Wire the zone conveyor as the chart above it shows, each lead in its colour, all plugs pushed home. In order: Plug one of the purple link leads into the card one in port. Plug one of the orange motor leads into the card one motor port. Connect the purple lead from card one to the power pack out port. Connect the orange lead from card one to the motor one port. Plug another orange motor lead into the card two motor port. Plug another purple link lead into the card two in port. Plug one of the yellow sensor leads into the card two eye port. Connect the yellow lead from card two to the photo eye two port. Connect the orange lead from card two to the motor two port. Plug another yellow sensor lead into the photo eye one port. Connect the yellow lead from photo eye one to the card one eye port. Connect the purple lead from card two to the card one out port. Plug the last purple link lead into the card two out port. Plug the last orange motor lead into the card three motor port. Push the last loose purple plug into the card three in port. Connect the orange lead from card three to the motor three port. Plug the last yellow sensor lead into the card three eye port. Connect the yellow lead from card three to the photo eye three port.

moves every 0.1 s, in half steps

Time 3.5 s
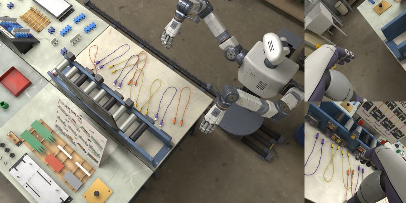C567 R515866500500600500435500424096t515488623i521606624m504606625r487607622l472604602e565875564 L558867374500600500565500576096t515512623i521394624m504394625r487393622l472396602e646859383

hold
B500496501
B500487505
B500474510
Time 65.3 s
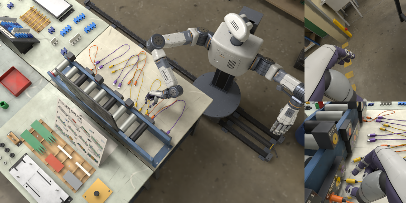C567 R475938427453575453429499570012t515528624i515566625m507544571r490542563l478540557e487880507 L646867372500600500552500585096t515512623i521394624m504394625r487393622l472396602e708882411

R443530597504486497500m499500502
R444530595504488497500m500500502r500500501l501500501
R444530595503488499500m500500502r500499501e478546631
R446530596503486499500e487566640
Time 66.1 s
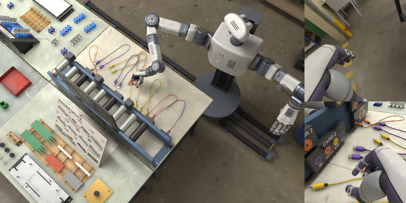C567 R450952470467578447415500553011t515528624i515566625m506544574r490540566l479539559e483903563 L646867372500600500552500585096t515512623i521394624m504394625r487393622l472396602e708882411

R448536586503488499500
R455538572503490499500
R472538540
R487532514500498500500
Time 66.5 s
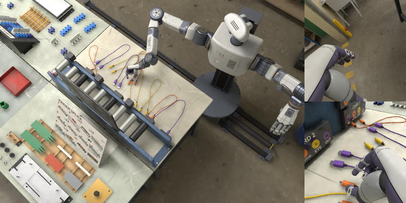C567 R441960485472580446412500547011t515528624i515566625m506544574r490540566l479539559e491911580 L646867372500600500552500585096t515512623i521394624m504394625r487393622l472396602e708882411

R496518500
R498506499
hold
hold
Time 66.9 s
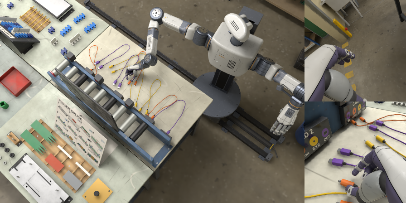C567 R440962485472579446411500546011t515528624i515566625m506544574r490540566l479539559e491911580 L646867372500600500552500585096t515512623i521394624m504394625r487393622l472396602e708882411

R499502493500506500500
R496504485500510500500t501507499i501494499r500500499
R492510479500516500500t500502500i500498500r500501500
R491518478500518500500t501508498i501492498m500500499r500500499l500500499
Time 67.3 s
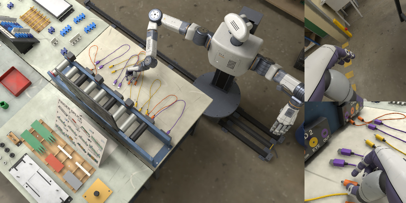C567 R439963483468579448415500552006t515532624i516562625m506544574r490540566l479539559e488908574 L646867372500600500552500585096t515512623i521394624m504394625r487393622l472396602e708882411

R495524487501512498500t500499500i500501500m500500501r500500501l500499500
R502526501t500498501m500500501
R506516511i499504501l500500501
R508508515
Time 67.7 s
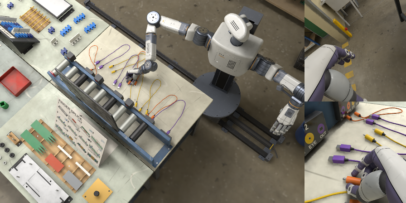C567 R439968482466580450418500557007t516531624i516563625m506544575r490540566l478539560e486907570 L646867372500600500552500585096t515512623i521394624m504394625r487393622l472396602e708882411

R507504510
Rt498499500
hold
Rt497498500
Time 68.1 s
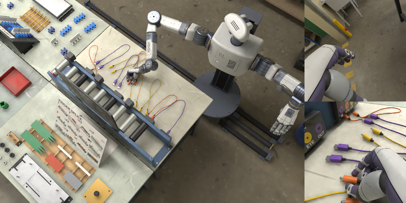C567 R440968483466580450418500557007t517531625i515563625m506544575r490540566l478539560e486908571 L646867372500600500552500585096t515512623i521394624m504394625r487393622l472396602e708882411

hold
Rt498505500i500497501
R502504501
R502504501500500500500t498506500i500496500
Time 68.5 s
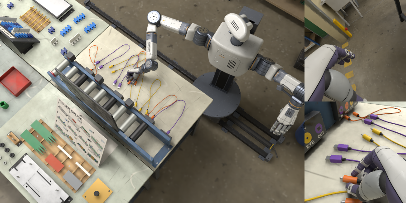C567 R440967483466579450418500557004t516534625i516562626m506544575r490540566l478539560e486908571 L647867372500600500552500585096t515512623i521394624m504394625r487393622l472396602e708882411

Ri500494500
R500506500t500508497i501490497m500500499r500500499l501500499
Rt501516494i503483494m500500497r500500497l501500497
R500508500t502522491i504477490
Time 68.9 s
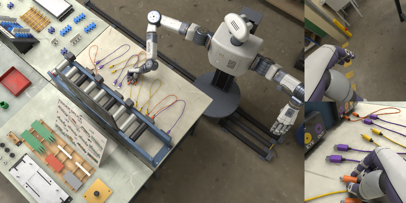C567 R440968483465579450418500557002t516535625i516559626m506544573r490540565l479539559e486908571 L647867372500600500552500585096t515512623i521394624m504394625r487393622l472396602e708882411

Ri504479491m500500497r500500497l501500497
Rt501523491i504478491m500500497r500500497l501500497
R500502500i504479491m500500497r500500497
R498496499t501522492m500500497r500500497l500500498
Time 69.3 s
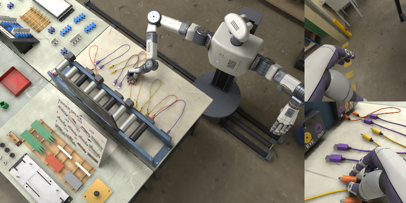C567 R440968483466579450418500557001t517536624i521559626m506544569r490540561l479539555e486908572 L647867372500600500552500585096t515512623i521394624m504394625r487393622l472396602e708882411

R498488499i499478490m500500497r500500497l500500498
R496478498
R488466483500504500500t505514495i495485494m500500497r500501497l500501498
R476460467501510498500t505510497i499490496m500500497
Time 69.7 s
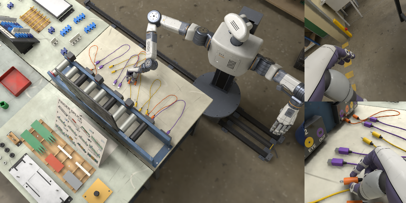C567 R439963482465580450418501558001t511536624i517558626m506544566r490540558l479540553e486907571 L646867372500600500552500585096t515512623i521394624m504394625r487393622l472396602e708882411

R460466444503516499500m500500497
R449476430503520499500m500501498r500501499l500501499
R449484430503518499500t503512496i501488496
R457490442500514500500t503511497i502489497r499502499l500501499
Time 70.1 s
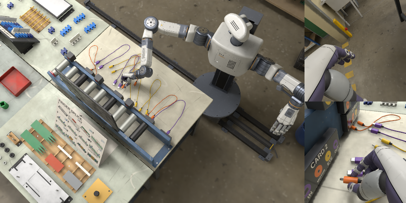C567 R429958469460581456426500568002t513535624i516559625m506545563r490541557l478541551e480901552 L646867371500600500552500585096t515512623i521394624m504394625r487393622l472396602e708882411

R468494461t503513496i502487496
R480498477500502500500t502511497i502489497l500501500
R492500489
hold
